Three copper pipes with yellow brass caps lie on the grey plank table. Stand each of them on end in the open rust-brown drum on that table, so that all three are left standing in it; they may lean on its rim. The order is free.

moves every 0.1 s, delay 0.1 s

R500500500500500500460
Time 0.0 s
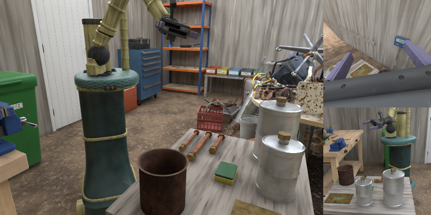C518 R515498440518510402406472480110e461440537

R506507498501499501460
R515519494503498504460
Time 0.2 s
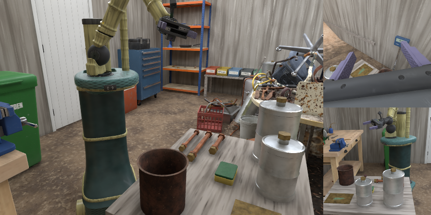C518 R516499439518511402406472480076e462440536

R523531492507495509475
R527539493512490516500
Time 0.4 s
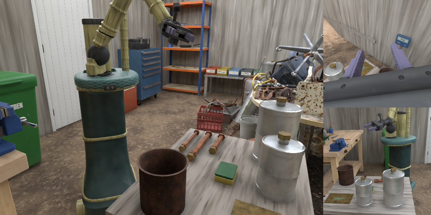C518 R522506437520517404409467475051e467443534

R525540496515486520500
R522540498516484522500
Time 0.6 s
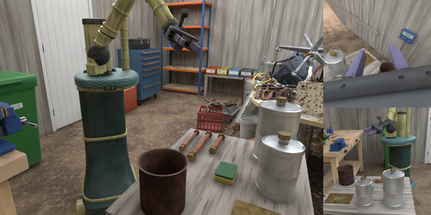C518 R527515436526531408418457462051e470445532

R520540500515482521500
R519540502515480520500
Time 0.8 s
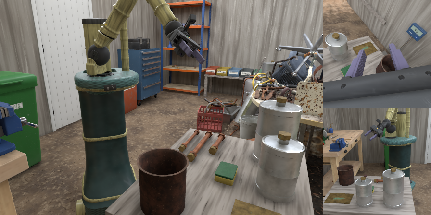C518 R532524436531546417432450447051e472447529

R516539503515479519500
R516539505514478517500
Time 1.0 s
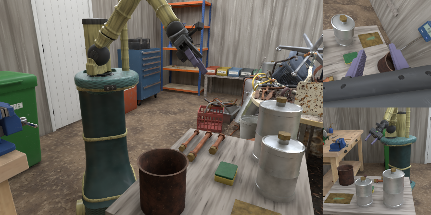C518 R535533436535560428449447432051e476451528

R516539507514476516500
R514539508514475515500
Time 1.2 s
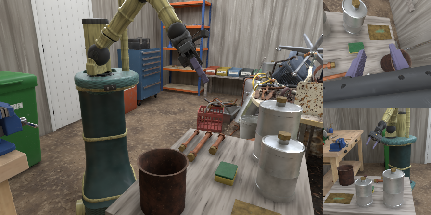C518 R539542438539571441469450419051e481456527

R512540508513474513500
R511539508513474511500
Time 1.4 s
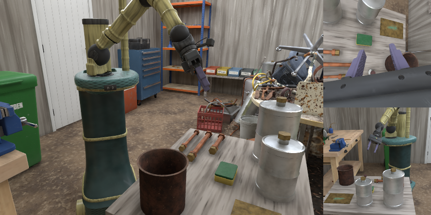C518 R542551440541580457491456411051e484460521

R511539510513473510500
R510539512513472508500e508529466
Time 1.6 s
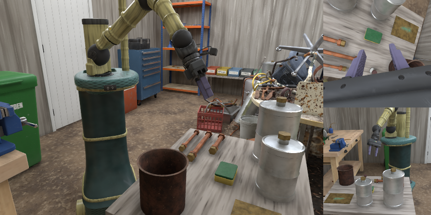C518 R544560442541587473513466407051e486466514

R509538512513472506500
R509537512513472504500
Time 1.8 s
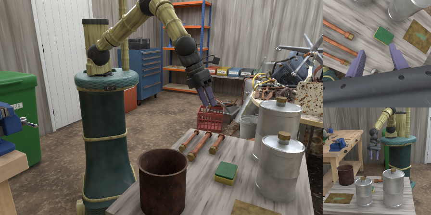C518 R546569445540591491535476409051e488473506

R508537512514472502500
R508537513514471500500
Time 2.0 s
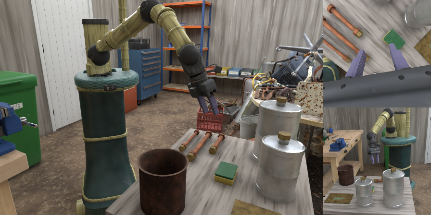C518 R548577447538592509554486417051e489482498

R508537514514471498500
R508537515514472496500
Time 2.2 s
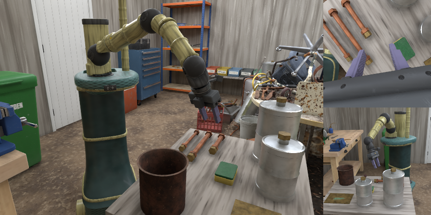C518 R550586450534590527571494430051e489494490

R507541516513477496500
R508546517510482496500
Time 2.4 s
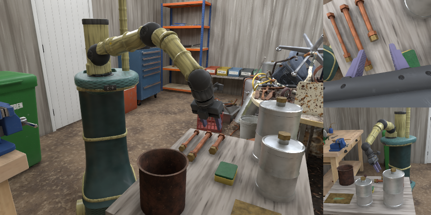C518 R551595454530586542583498444051e489508483

R509544517507489497500
R509536515503496498500
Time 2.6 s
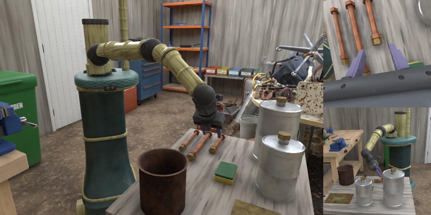C518 R553605458528582550588499452051e489523481

R506523510
R503509505
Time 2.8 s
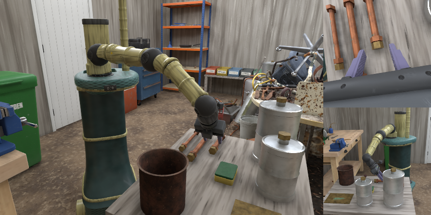C518 R555611460528582550588499453051e490527482

hold
hold
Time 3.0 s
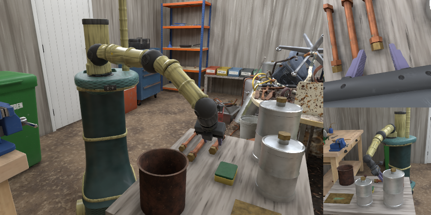C518 R555611460528582550588499453051e490527482

R500500500
hold
R501502502
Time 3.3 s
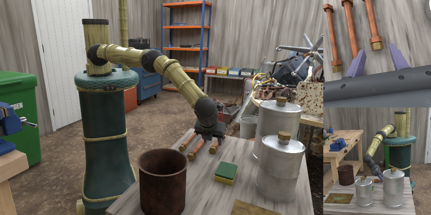C518 R555611460528582550588498453051e490527482

R503510507
R506519512
